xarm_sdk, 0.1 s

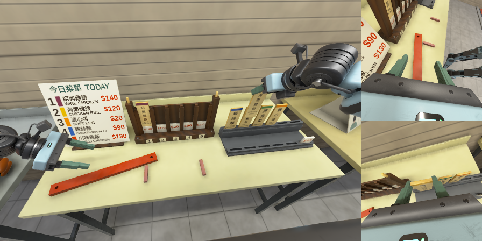R 574 -357 1091, 70 0 -71, 1 -100 0, 51. L 468 284 941, 9 -79 -61, -99 -11 0, 69. Base. Head -7 44. Camera 171 -9 1365, 71 -8 -69, -11 -99 0
right.set_servo_cartesian([574.2, -357.1, 1091.3, 179.8, -44.4, 0.5])
right.set_gripper_position(392)
left.set_servo_cartesian([467.9, 283.7, 940.9, -179.7, -52.2, -84.1])
left.set_gripper_position(529)
base.move(0.0, 0.0, 0.0)
head.move(-6.5, 44.0)

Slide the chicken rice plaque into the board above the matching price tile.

right.set_servo_cartesian([574.5, -300.8, 1100.8, 179.9, -44.4, 0.5])
right.set_gripper_position(307)
left.set_servo_cartesian([467.8, 283.7, 941.4, -179.7, -52.2, -84.2])
base.move(0.0, -0.2, 0.0)
